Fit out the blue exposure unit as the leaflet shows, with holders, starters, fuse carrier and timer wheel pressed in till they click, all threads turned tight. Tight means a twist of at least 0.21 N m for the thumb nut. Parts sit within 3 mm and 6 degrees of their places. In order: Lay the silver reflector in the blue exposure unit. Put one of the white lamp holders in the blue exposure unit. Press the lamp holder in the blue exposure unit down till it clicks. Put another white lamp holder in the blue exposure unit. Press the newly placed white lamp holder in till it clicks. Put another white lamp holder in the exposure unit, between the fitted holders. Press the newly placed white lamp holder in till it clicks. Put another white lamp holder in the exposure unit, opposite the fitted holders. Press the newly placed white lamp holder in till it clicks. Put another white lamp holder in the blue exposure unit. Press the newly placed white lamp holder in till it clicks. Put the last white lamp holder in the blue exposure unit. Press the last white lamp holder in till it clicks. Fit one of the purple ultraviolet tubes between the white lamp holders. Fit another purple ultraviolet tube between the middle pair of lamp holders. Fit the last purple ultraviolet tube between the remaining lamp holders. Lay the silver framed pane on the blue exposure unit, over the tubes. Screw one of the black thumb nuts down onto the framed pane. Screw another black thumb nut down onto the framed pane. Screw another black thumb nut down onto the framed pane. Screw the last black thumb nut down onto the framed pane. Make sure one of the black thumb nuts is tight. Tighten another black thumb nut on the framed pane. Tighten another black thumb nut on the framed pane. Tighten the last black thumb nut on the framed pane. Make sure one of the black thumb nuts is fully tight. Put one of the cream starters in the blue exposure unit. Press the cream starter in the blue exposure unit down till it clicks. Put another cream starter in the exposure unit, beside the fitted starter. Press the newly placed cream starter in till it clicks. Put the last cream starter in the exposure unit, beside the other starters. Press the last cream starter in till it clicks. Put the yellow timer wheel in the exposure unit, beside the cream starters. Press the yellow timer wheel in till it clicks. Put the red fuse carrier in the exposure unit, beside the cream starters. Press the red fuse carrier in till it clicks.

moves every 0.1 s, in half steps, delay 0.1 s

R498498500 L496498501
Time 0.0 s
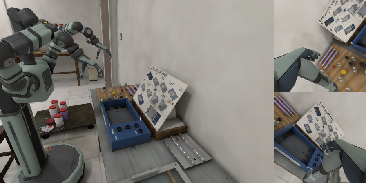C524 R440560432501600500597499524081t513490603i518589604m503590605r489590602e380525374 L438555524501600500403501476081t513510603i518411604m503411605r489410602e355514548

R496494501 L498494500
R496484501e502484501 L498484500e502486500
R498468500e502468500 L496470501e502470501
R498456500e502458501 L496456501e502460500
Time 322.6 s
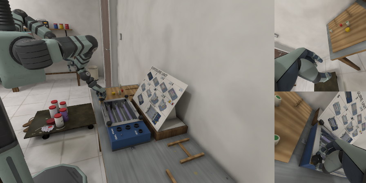C524 R439620480500600502600500494007t500525602i516552605m506538553r491536547e434522452 L372583532500600501437501422023t513485605i513436605m505463562r492466555e303490515

Rt501500500i501500500
Rt502499500i501501500
Ri500502500
Rt502499500
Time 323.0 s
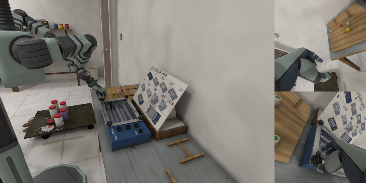C524 R439620480501600501600499493010t499524602i517555605m506538553r491536547e433521453 L372583532501600501438501422023t513485605i513436605m505463562r492466555e303490515

Rt501498500i500501500
Rt503493501i499505500m500499502r500499502
Rt508490502i498510500m500499505r500498505
R501500498500494500500t509492502i497511500r501498505
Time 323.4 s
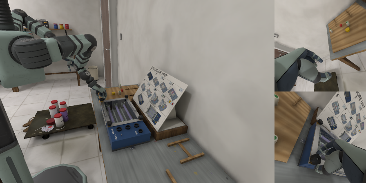C524 R439620479500600501600500492016t501520603i516559605m506537554r491536548e433521453 L372582531500600501437501422023t513485605i513436605m505463562r492466555e303490515

R501500498500460500500t508496501i497506500m500500505r501498505e507476494
R501500498500422500500t506499501i498500500m500500505r501499504
R501500496500406500500t504500500i499497500r500500503
R499500496500404502500m500500503
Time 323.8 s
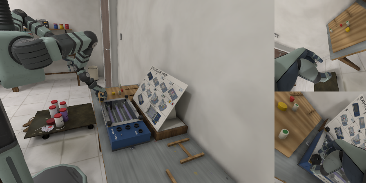C524 R439620479501600501595499532025t511514604i513566605m506537560r492533554e435517451 L372583532501600501438501422023t513485605i513436605m505463562r492466555e303490515

R499498496500412502500
R501498496500420500500
R500500498500422500500
R500498500500424502500
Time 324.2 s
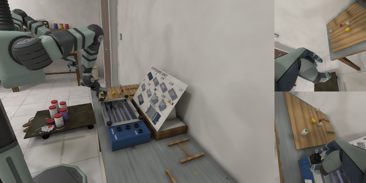C524 R439620479501600501555499583024t512514604i513564605m506537562r492534555e445509444 L372582531500600501438501422023t513485605i513436605m505463562r492466555e303490515

R502496500500422502500
R501496498500414502500
R500498498500412502500
R500498500502444501500
